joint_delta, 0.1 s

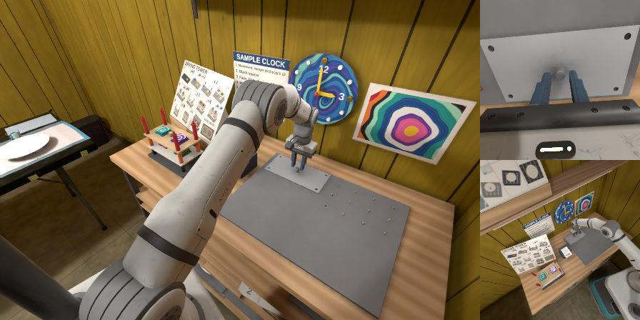R joints -19 61 63 0 56 5, 719 229 50, 0 0 -100, -24 97 0, 28. Torso joints 557. Camera 114 -206 660, 46 63 -63, 79 -61 -4

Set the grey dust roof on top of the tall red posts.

R500513500500486500500
